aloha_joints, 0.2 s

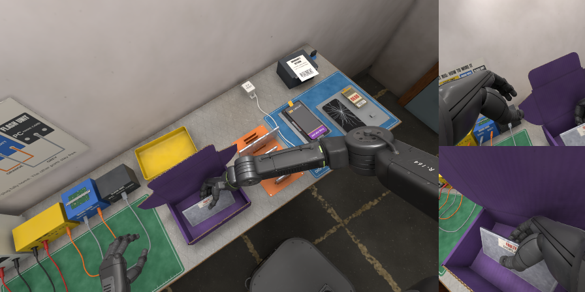R joints 48 24 -77 81 58 -36 79, 521 49 70, -26 75 -61, 92 -1 -39, 28, tips 13 19 105, 17 60 105, 3 59 106, -10 59 102, -23 61 92. L joints 33 79 -51 123 27 -14 71, 507 226 270, 37 -50 -78, -85 16 -50, 27, tips 13 -20 105, 18 -59 106, 3 -59 105, -10 -60 102, -23 -62 92. Torso joints 830. Base. Camera 341 44 808, 37 -20 -91, -67 -73 -11
[0.580, 1.382, -0.893, 2.144, 0.466, -0.238, 1.243, 0.33, 0.013, -0.020, 0.105, 0.018, -0.059, 0.106, 0.003, -0.059, 0.105, -0.010, -0.060, 0.102, -0.023, -0.062, 0.092, 0.841, 0.427, -1.337, 1.415, 1.010, -0.624, 1.376, 0.35, 0.013, 0.019, 0.105, 0.017, 0.060, 0.105, 0.003, 0.059, 0.106, -0.010, 0.059, 0.102, -0.023, 0.061, 0.092, 0.830, 0.000, 0.000, 0.000]

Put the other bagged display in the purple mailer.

[0.579, 1.382, -0.893, 2.144, 0.465, -0.238, 1.244, 0.34, 0.012, -0.019, 0.105, 0.018, -0.059, 0.106, 0.003, -0.060, 0.106, -0.010, -0.060, 0.102, -0.023, -0.061, 0.092, 0.831, 0.436, -1.323, 1.460, 0.877, -0.636, 1.454, 0.34, 0.013, 0.019, 0.105, 0.017, 0.060, 0.105, 0.003, 0.059, 0.106, -0.010, 0.060, 0.102, -0.023, 0.061, 0.092, 0.830, 0.000, 0.000, 0.000]
